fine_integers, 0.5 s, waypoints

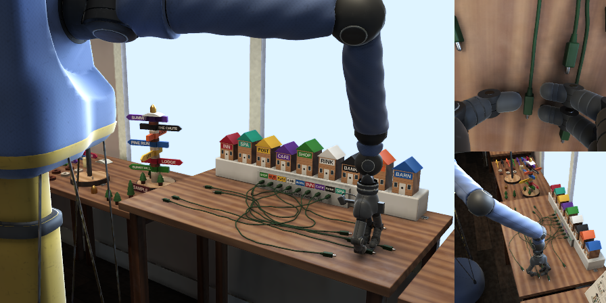R 366 -862 9, -1 -3 -100, 94 -34 0, 20, tips 0 -22 159, 15 21 160, -15 21 160. Base. Camera -1039 -843 649, 93 27 -25, 28 -96 0
36556,-86186,935,25530,18018,-339,2003,0,-2195,15859,1517,2052,15976,-1517,2065,16015,0,0,0

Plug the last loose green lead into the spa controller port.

36492,-86190,186,25516,18006,-343,1822,0,-1982,15848,1517,1899,16013,-1517,1853,16012,9,5,0
